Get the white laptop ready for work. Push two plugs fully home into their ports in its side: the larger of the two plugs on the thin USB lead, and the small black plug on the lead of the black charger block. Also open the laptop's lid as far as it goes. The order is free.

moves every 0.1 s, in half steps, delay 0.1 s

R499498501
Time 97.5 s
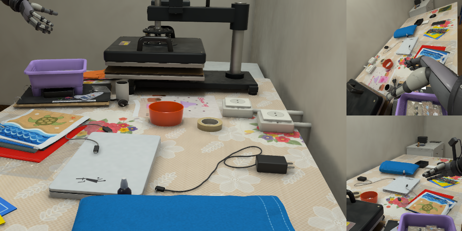C521 R402535567590537521509531406081t513490603i518589604m503590605r489590602e362473520

R501498501
R510498504501496496500
R529500508503492491500
R551498513504484484500e497498500
R576494519504476479500e493498502
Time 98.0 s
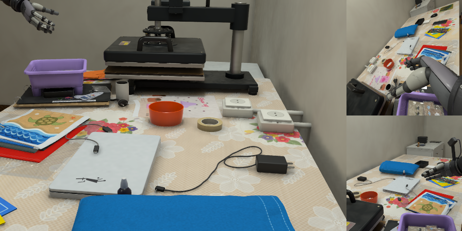C521 R404534568591536523511532406081t513490603i518589604m503590605r489590602e362473520

R598488524501466473500e490496502
R612482527496458469500e493496502
R624478526489448468500e494496500
R628474522479440467500e493496499
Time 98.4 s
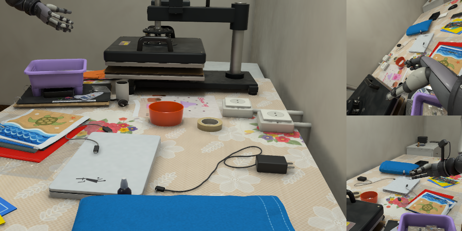C521 R418533571590524537530530409081t513490603i518589604m503590605r489590602e362473520

R625476514465434470500e491494497
R616480500451432476500e489494497
R607492480436434483500e487492496
R595508452422438492500e487492496
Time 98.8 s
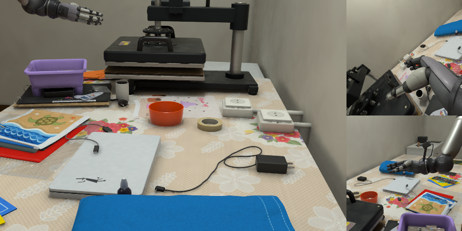C521 R437529575576517563562510422081t513490603i518589604m503590605r489590602e360472520

R583522421408446501500e486490495
R570534385400456510500e484490493
R555540349394468518500e484490493
R542538319395482524500e484490493
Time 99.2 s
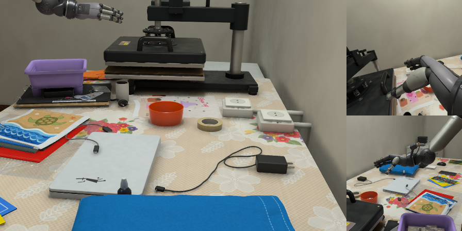C521 R451533566555546569583479449081t513490603i518589604m503590605r489590602e359471519

R526530298398494530500e483488495
R511520290405504531500e483490498
R499506295413512531500
R488494309424516528500
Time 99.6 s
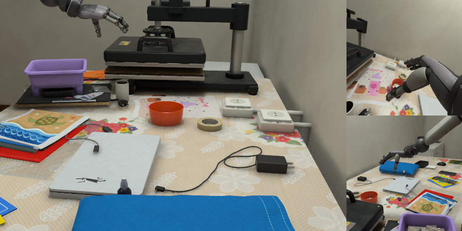C521 R456540536540584537590469470081t513490603i518589604m503590605r489590602e356469518

R483486338437516523500
R481484375452514518500
R485486417469510512500
R490492455483506506500
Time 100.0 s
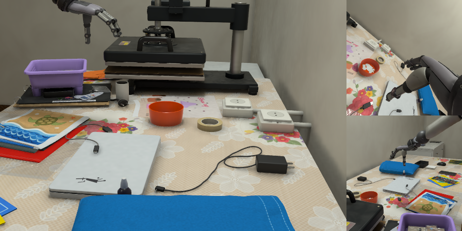C521 R454539507529596501592472474081t513490603i518589604m503590605r489590602e354468517

R494496480492504503500
hold
hold
hold
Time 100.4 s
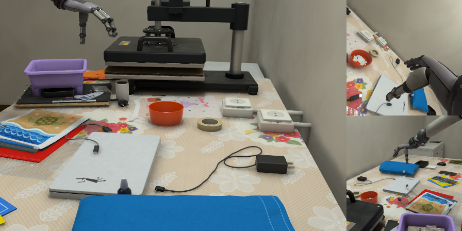C521 R453538501526596493592473473081t513490603i518589604m503590605r489590602e354468518

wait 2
R497496503
hold
R496496504
hold
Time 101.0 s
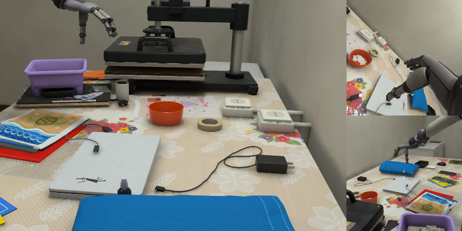C521 R453538501526596492592473473081t513490603i518589604m503590605r489590602e354468518

hold
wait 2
R499504501e501506496
R499516501e501518496
R499534501e501534496
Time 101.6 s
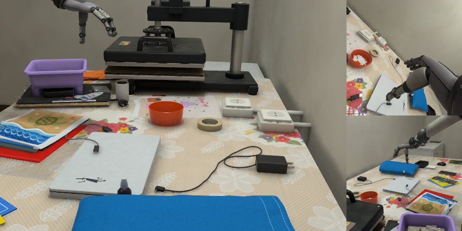C521 R453538501526596492592473473081t513490603i518589604m503590605r489590602e353468518

R497552500e503548500
R497564500e504558504
R497566500e504560504
R499562501e503560503
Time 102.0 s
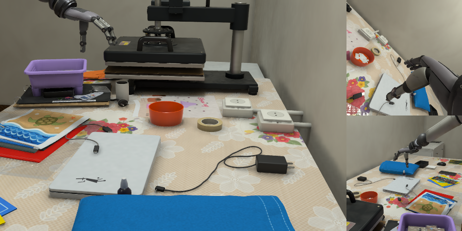C521 R453545501526596492592473473081t513490603i518589604m503590605r489590602e354475518

R499556501e501558501
R499552501e500556500
R499550501e499556499
R497554500e500558500
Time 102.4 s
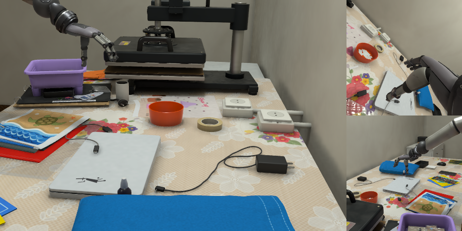C521 R453556501526596492592473473081t513490603i518589604m503590605r489590602e354486519

R497554500e499558499
R497556500e499558499
R499550501e497556497
R499540501e494550494
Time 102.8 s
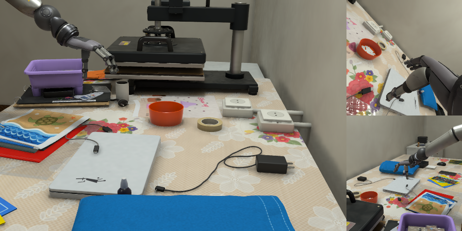C521 R453564501526596492592473473081t513490603i518589604m503590605r489590602e354493518

hold
hold
hold
hold
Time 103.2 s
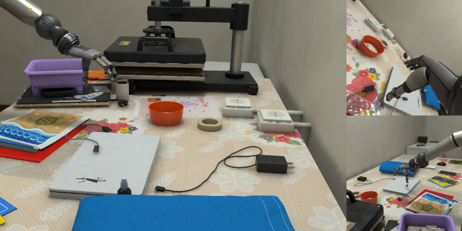C521 R453569501526596492592473473081t513490603i518589604m503590605r489590602e353499518

hold
Rt520490495i501512494m500514497r498514494
Rt528484489r497524488
Rt528485488r497521488
Rt526493487
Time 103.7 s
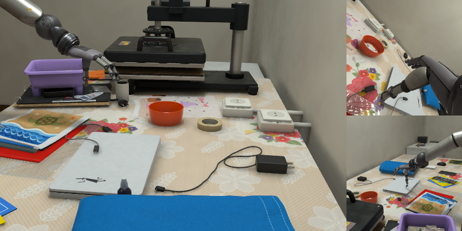C521 R453569501526596492592473473081t529481600i518596601m503600603r488603597e353499518

Rt524499488
Rt523500485
Rt522503484
Rt520505483
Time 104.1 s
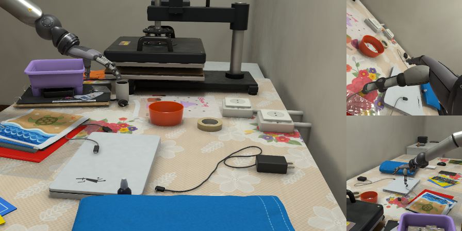C521 R453569501526596492592473473081t561477584i518598600m503603602r486614589e353499518

Rt516505485
Rt514506485
Rt512506485
Rt511507484
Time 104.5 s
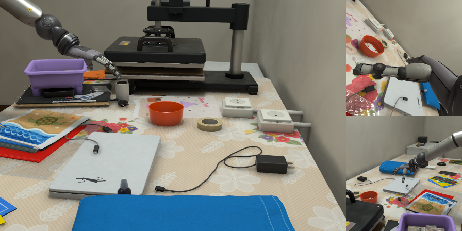C521 R453569501526596492592473473081t584482564i518598600m503603602r486614589e353499518

Rt510508482
Rt509509481
R500500497t507510481
R506506476t505509484
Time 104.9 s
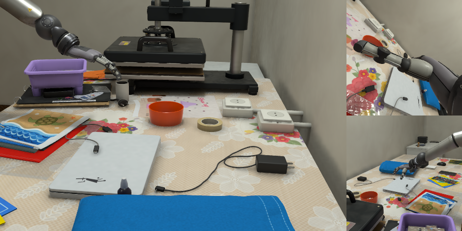C521 R453569501526596492592473473081t597492543i518598600m503603602r486614589e353499518

R518512449501502501500
R532520417501504501500
R541526396500504503500
R545530380500504503500t500500499
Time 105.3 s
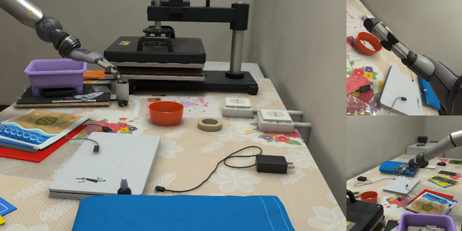C521 R455571495526596493592473472081t602501527i518598600m503603602r486614589e357499513

R548532374500504503500
R547532371502506504500
R549532370
R547532371502506504500
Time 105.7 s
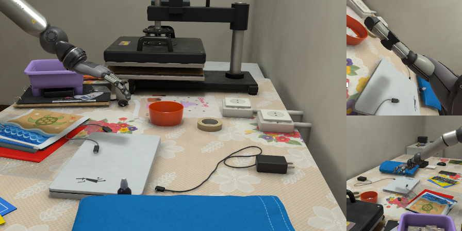C521 R463576476524597493592475470081t602501526i518598600m503603602r486614589e368501499

R549532370500506503500
R547532371500506503500
R549534373500506503500
R546536378
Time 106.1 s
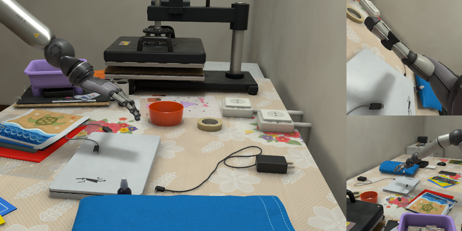C521 R471581455521598493592478467081t602501526i518599600m503603602r486614589e376508481

R545538388501504501500
R541542401
R537544417
R532544431
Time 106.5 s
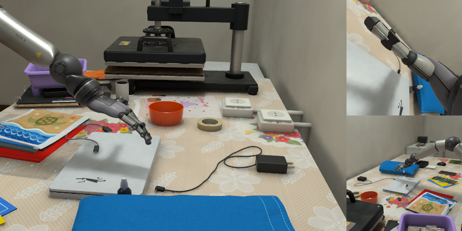C521 R478587437519598493591479465081t602501526i519599600m503603602r486614589e381520465

R527540443
R516526460
R508514477
hold
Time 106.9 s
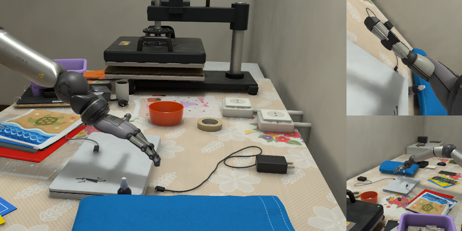C521 R483594427519598493591480465081t602501526i519599600m503603602r486614589e385531458

hold
hold
hold
R500512503493500502500
R500528503489498503500
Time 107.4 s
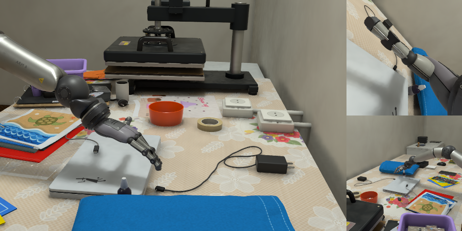C521 R483595426520598493591479465081t602501526i519599600m503603602r486614589e385533457

R503542503485498505500
R504548504485498505500
R504548504485498505500
R503542503486498506500
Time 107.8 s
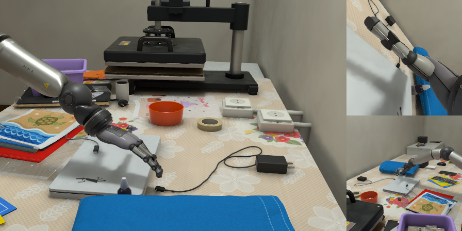C521 R484600426517598487592479467081t602501526i519600599m503603602r486614589e388535460

R501530501
hold
R499504501497500500500
hold
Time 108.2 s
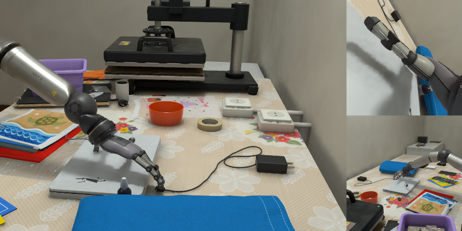C521 R485606426515597481593480469081t602501526i519600599m503603602r486614589e391538463

hold
hold
hold
R499500501
R499502501
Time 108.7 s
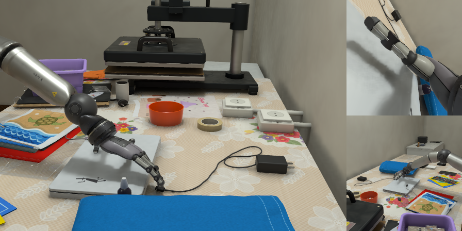C521 R484606426515597480593479469081t602501526i519600599m503603602r486614589e391538463

R499504501
R499506501
R499506501
R499506501
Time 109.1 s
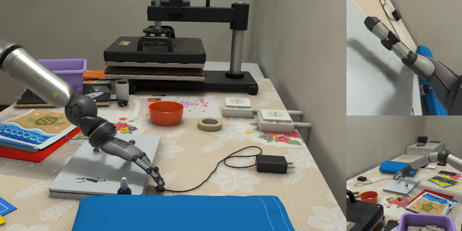C521 R485607426515597480593479469081t602501526i519600599m503603602r486614589e391539464

R497506500
R497506500
Ri501502499
Ri501502498
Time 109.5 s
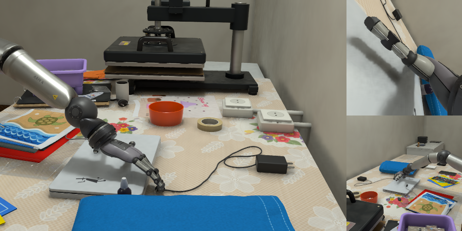C521 R485608426515597480593479469081t602501526i519601599m503603602r486614589e392540464

R499502501i502504497
Ri502505496
R499500501501500501500i502508494
Ri502509493
hold
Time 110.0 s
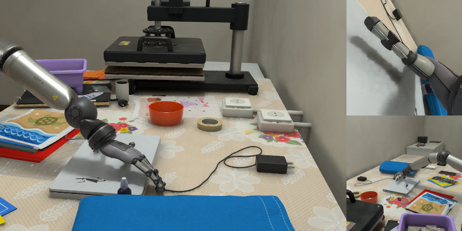C521 R484609426515597481593479469081t602501526i520605596m503603602r486614589e392540463

Ri499499500
R497494503i498495504
R499478501i498494504
R499458501i499495503
